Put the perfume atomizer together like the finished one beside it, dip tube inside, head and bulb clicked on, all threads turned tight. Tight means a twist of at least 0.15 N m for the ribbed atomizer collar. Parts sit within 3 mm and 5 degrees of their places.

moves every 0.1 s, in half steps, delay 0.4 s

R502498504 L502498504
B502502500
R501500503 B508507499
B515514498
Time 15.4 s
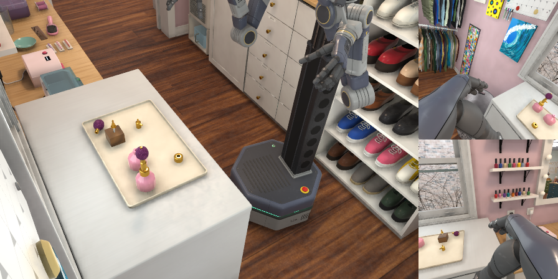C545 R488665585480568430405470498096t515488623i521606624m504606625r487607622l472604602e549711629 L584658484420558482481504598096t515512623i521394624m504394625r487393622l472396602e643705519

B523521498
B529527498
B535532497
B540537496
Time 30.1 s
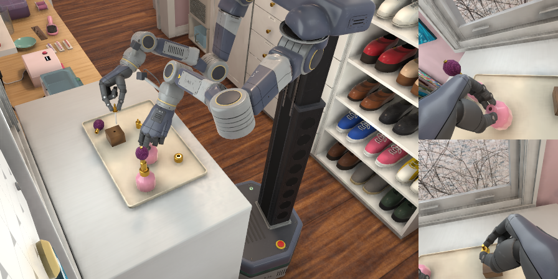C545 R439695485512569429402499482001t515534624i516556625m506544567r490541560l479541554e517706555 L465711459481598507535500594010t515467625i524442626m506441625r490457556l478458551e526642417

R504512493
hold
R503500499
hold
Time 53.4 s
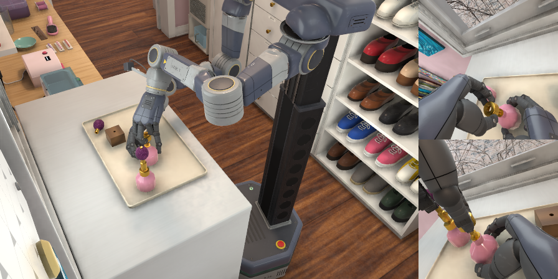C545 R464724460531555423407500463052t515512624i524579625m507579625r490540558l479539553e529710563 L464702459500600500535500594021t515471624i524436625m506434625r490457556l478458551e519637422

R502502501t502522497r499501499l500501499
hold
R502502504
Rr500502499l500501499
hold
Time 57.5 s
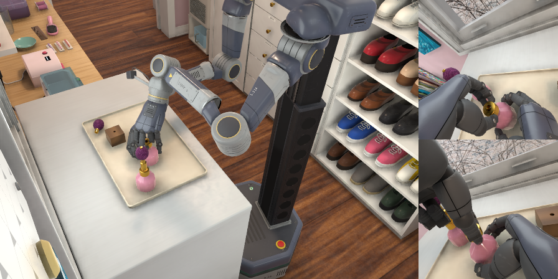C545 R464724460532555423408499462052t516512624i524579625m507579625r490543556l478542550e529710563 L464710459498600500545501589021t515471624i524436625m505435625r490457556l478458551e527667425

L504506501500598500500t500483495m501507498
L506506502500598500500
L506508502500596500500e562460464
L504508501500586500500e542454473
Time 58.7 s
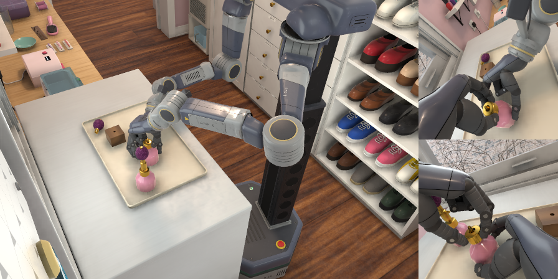C545 R464724460532555423408499462052t516512624i524579625m507579625r490543556l478542550e529710563 L465711459500600501579500439020t517470624i524436625m506434625r490457556l478458551e553653405

L498500499500600500500
L497500501500600500500e404482551
L499500502500598500500m500510496e405468557
L499498502500594500500
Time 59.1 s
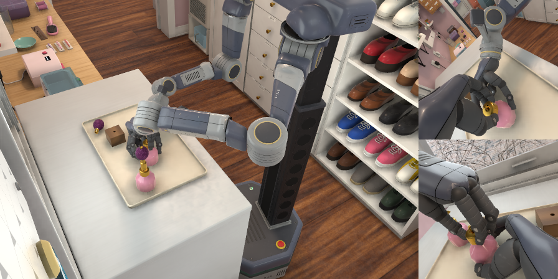C545 R464724460531555423408500462052t516513624i524580625m507579626r490543556l478542550e529710563 L465711458501600501523500403020t516470624i525436625m506434625r490457556l478458551e541656411

L499498502500586500500e424476564
L499498502500570500500
L501498503500548500500
L501498503500524500500
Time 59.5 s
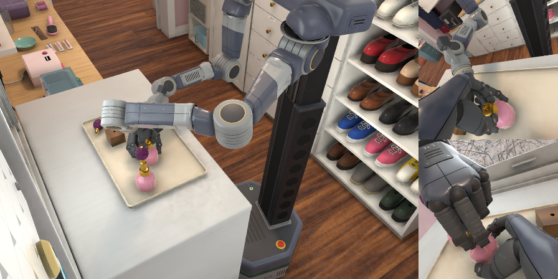C545 R464724460531555423408500462052t516513624i524580625m507579626r490543556l478542550e529710563 L465711458501600500452501412020t516470624i524437625m507433625r490457556l478458551e522651422

hold
hold
Rt499526495i499488498m499487496 Lt500490497i499505499m499507498
R503502502t500535491i499483497m499482494l501500501 L501498503499496502500t500498500i500501500m500502500
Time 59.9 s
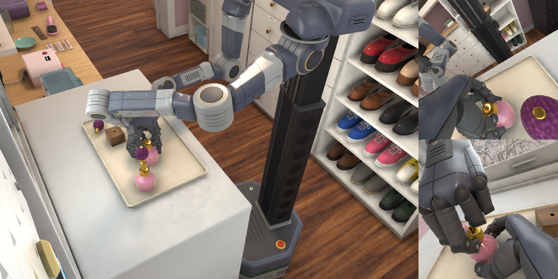C545 R464724460531555423408499462052t516513624i524580625m507579626r490543556l478542550e529710563 L465711458501600500423501436020t515470624i524437625m507433625r490457556l478458551e514649430

Rt500537490 L501498503499480502500t500501500i500499500m500499500
R503504502t500538490i498482497m499480494 L502498501500458500500t500502500i500498500m501498500e525506473
L502500501500434500500t500503500i500497500m500497500
R502504501 L503500502500416500500t500506500i500495500m500495500r500501501l500500501e564520444
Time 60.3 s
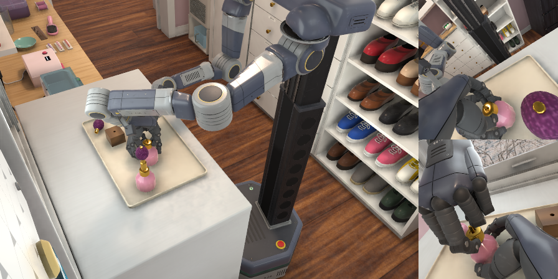C545 R464724460531555423408499462051t516513624i524579625m506579625r490543556l478542551e529710563 L465711458501600500424501435021t515471624i525436625m506433626r490457556l478458551e514649430

R502506501 L503498502500404500500t500506500i499493500m499495499r500502504l500502504e583518437
L503498502501398503500t500505500i499495500m500498499l500501503
L503498502501398503500r500501507l501502505e595512448
L501498503502400501500m500501500r500501505l500500503
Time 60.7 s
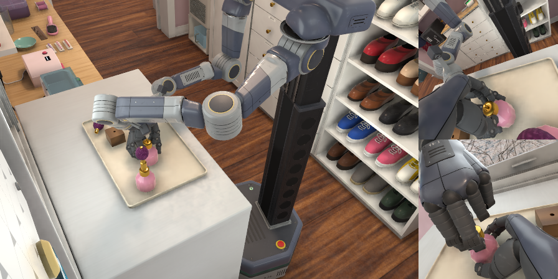C545 R464724460532555423408499462051t516513624i524579625m506579625r490544556l478542551e529710563 L465711458501600500461500408028t515474624i525432625m507429626r490457556l478458551e524652420

L501498503500408500500r500500504l500500503e569488469
L499498504500416500500r500500502l500500502e549458473
L501498503500424500500r500500502
L501500503500434500500e512448489
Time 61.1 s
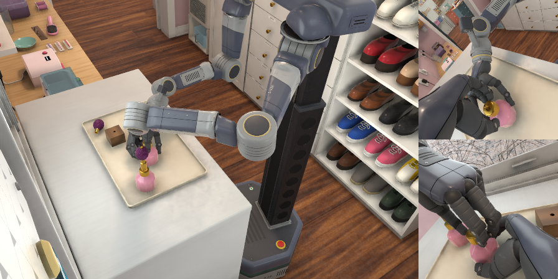C545 R464724460531555423408499462051t516513624i524579625m506579625r490544556l478542551e529710563 L465711458500600500537500407037t515479624i524427625m507427625r490459563l478460556e544654409

L501500503500440500500l501500501e496436495
L502498504500442500500r500500501
L502498504500442500500
L501500503502438501500l500501501
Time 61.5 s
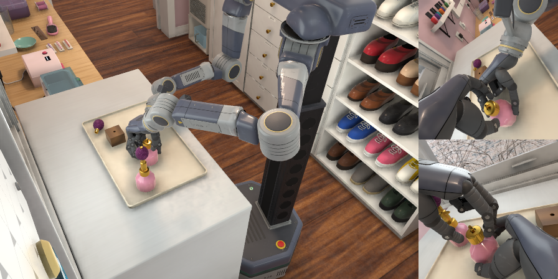C545 R464724460532555423408499462051t516513624i524579625m506579625r490544556l478542551e529710563 L465711458500600499582500442037t515479624i524427625m506427625r490460565l478460558e551644404

L499500502502436501500
L499498502500428500500e466540516
L499498502500412500500e445538526
L499498502500400500500
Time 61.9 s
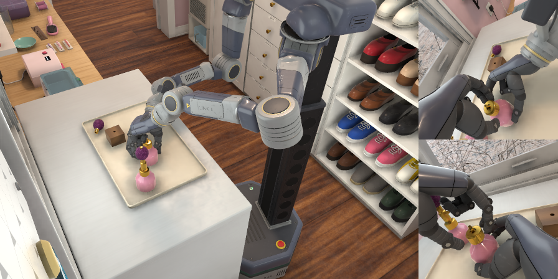C545 R464724460532555423408499462051t516513624i524579625m506579625r490544556l478542551e529710563 L465711459500600500599500484037t515479624i524427625m506427625r490460566l479461559e549638405

L499500502498396499500e412538552
L499500502498398499500
L499500502498404499500e426534561
L502500501498416499500e439522556
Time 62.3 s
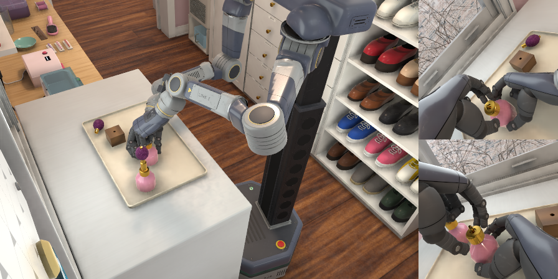C545 R464724460531555423408499462051t516513624i524579625m506579625r490544556l478542551e529710563 L465711459500600501589500546037t515479624i524427625m506427625r490460566l478461560e539648410

L503500502498434499500e452500543
L503500502501458498500e467486528
L502500501501482498500
hold
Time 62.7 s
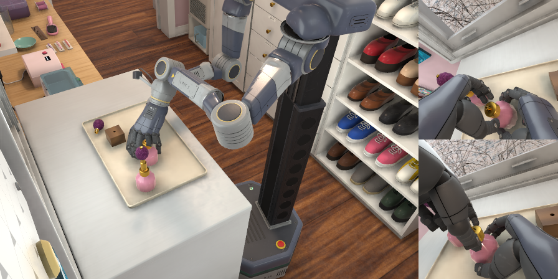C545 R464724460532555423408499462051t516513624i524579625m506579625r490544556l478542551e529710563 L464711458499600500537500593037t515479624i524427625m506427625r490460566l478461560e523654422

hold
hold
hold
hold
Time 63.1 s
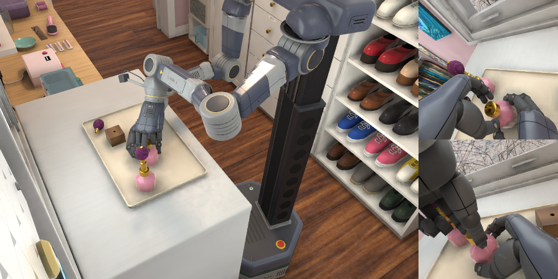C545 R464724460532555423408499462051t516513624i524579625m506579625r490544556l478542551e529710563 L465711459500600500518500598037t515479624i524427625m506427625r490460566l478461560e519653426

L500500500
hold
Rt499537490i498481497m500481495
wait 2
Lt500495500i500505500m500504500
L502498501e494484501
Lt500495500i500505500m500505500e492476502
Lt500499500i500505500m500505500
Lt500501500i500505500
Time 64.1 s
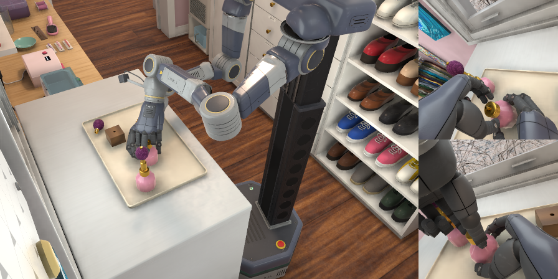C545 R464724460532555423408499462051t516513624i524579625m506579625r490544556l478542551e529710563 L465711459500600500518500598035t515478624i524428625m506428625r490460566l478461560e519653426

L502498501497504501500i500505500m500505500
L502498501497520501500i499500500m500505500
L501500503500540500500m500505500e517478478
L501500503503564499500t500495499i499503499m500501499
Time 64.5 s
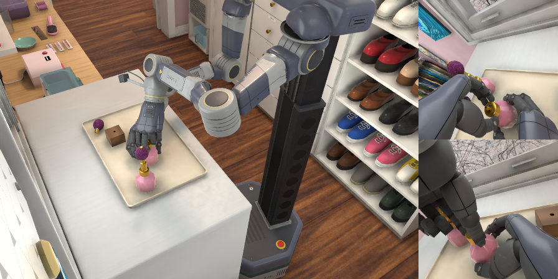C545 R464724460532555423408499462051t516513624i524579625m506579625r490544556l478542551e529710563 L465711459500600500518500598026t515475625i524435625m506434625r490460566l478461560e518650425

L501500503501584498500t501489497i500507498m500503498r500500498l500499498
L501500503500594500500t501483496i499510498m500506497r500500497l501500497
L502500504502598501500t501488497i499509498m500505498l501499497
L502498504502600501500t501490498r500500497l501499497e583470452
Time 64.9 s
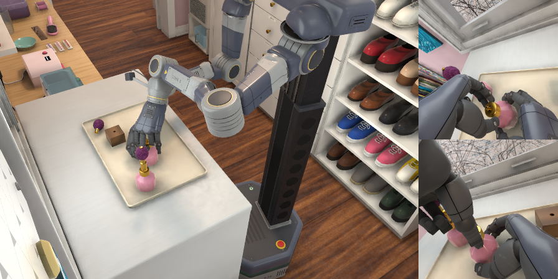C545 R464724460531555423408499462051t516513624i524579625m506579625r490544556l478542551e529710563 L465711458500600500546500589025t515475624i523435626m506437625r490460566l478461560e522646420

L502498504500598500500t501488497i499510497m499506498r500500497
Re498500499 L504500505500586500500t501486497i498511497l500500498e549454477
L504500505503572499500t501485496m500508497r500500497l500500498
L502500504501564498500i498512497l500500498
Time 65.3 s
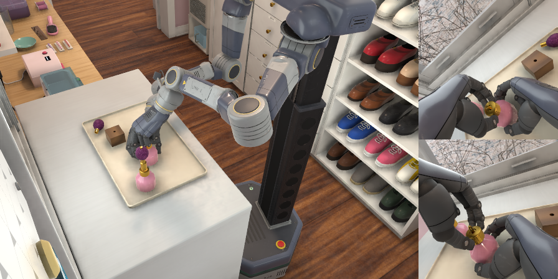C545 R464724460531555423408499462051t516513624i524579625m506579625r490544556l478542551e529710563 L464711458500600499594500534021t515473624i524435626m506437625r490460563l479460556e539640409

L502500501501556498500i498512496r500499497l500499498
L502500501501552498500r500499497l500499498
L502500501500550500500e508522496
L503500502500550500500e509544494
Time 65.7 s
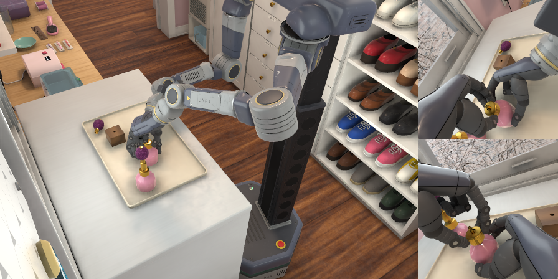C545 R464724460532555423408499462051t515513624i524579625m507578625r490544556l478542551e529710563 L465711459500600499597500476021t515472624i524435626m506437625r490460560l479460554e546630406

L503498502501558498500r499499499l500499499
L502498504502570497500e487572506
L502500504501578498500
L502500504501588498500e446546527
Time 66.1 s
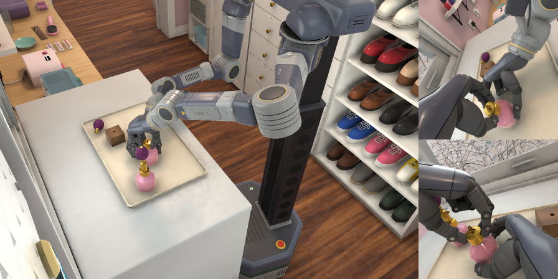C545 R464724460532555423408499462051t515513624i524579626m507578625r490544556l478542551e529710563 L464711458499600498581500441021t516472624i524435626m506437625r490459557l478459552e548633405

L503498502499596497500t500491498i499509498m500505498r500499499
L502500501498600499500e413508548
L502500501500602500500
L503498499500602500500t501489497i499509497e411490566
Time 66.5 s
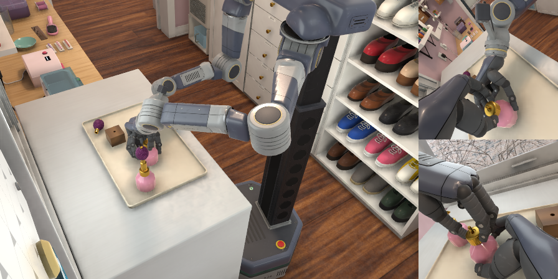C545 R464724460532555423408499462051t515513624i524579626m507578625r490544556l478542551e529710563 L464711459500600499534500406021t515472624i523435626m506437625r490458556l478458551e542646408

L504500501498602499500
L503500499498602499500t501490497
R502506504 L503498499498600499500e436484575
L503498499497594501500t502490498
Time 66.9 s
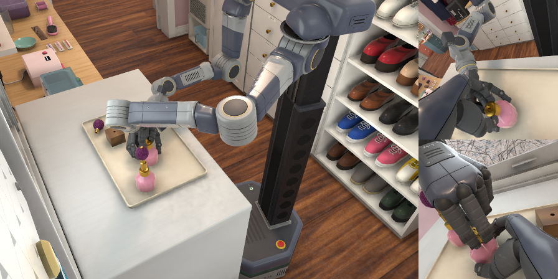C545 R464724460532555423408499462051t516513624i524579626m506578625r490544556l478542551e529710563 L464711459499600500459500409021t515473624i524435626m507437625r490457556l478458551e523647420

L501498498497588501500t502489497
L501498498500572500500t502487497i498510498m499506498e476486537
L501498498500550500500t502485496i498511497m499507497
L501498498500526500500t502484496
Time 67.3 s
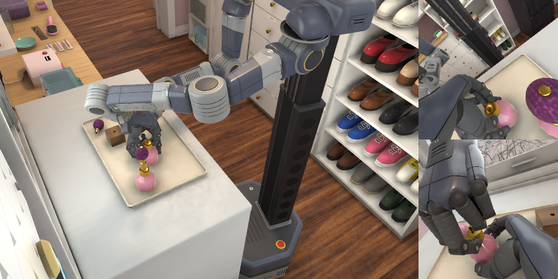C545 R464724460532555423408499462051t516513624i524579626m506579625r490544556l478542551e529709563 L465711459500600500408499461021t515473624i524436625m507437625r490457556l478458551e510644435

hold
hold
Lt502485496
L503498499499498502500t501493499i499505499m500503499
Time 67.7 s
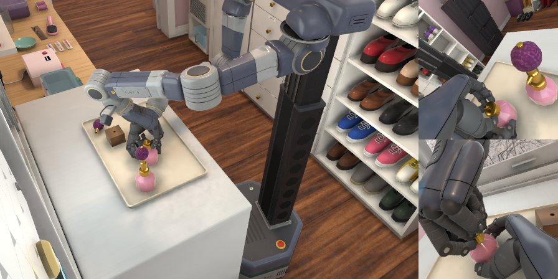C545 R464724460531555423408499462051t516513624i524579626m506579625r490544556l478542551e529710563 L465711459500600500400500501021t515473624i524436626m506437625r490457556l478458551e506642440

L503498499499494502500t500501500i500499500m500499500
L503500499499478502500t500501500i500498500m500498500
L503500499500458500500t500503500i500497500m500497500
L503500499502434501500t501503500i500496500m500497500e518508473
L502500501502416501500t501506500i500492500m500492500r500501502l500501502
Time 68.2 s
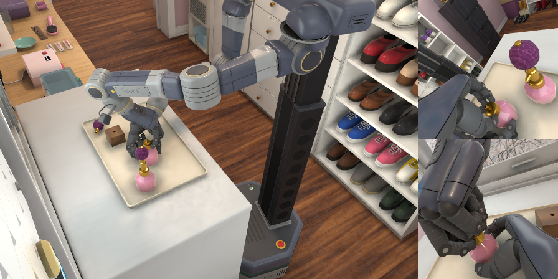C545 R464724460531555423408499462051t516513624i524579626m506579625r490544556l478542551e529710563 L465711459500600499400500500022t515473624i524435626m505437625r490457556l478458551e506642440

L502498501500406500500i500494500r500501504l500501503
L503500502500402500500t500502500i500497499m501495500r500503505l501502506e559516433
L503500502501400503500r500501506l501501503
L502498501501398503500e579512428
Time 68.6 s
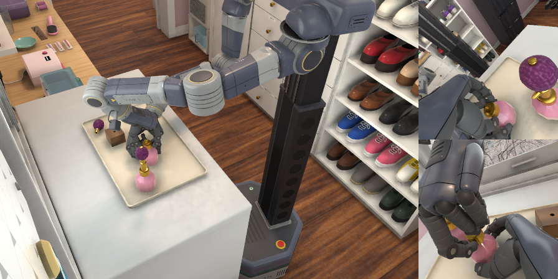C545 R464724460532555423408499462051t516513624i524579626m506579625r490544556l478542551e529709563 L464711459500600499411500455031t515477624i524430626m506432625r490458556l478458551e510644434

L502496501502398501500r500500504l500500502
L503498502502398501500r500500502e586502442
L502500504502400501500r500500502
L502500504502402501500l500500502e573482462
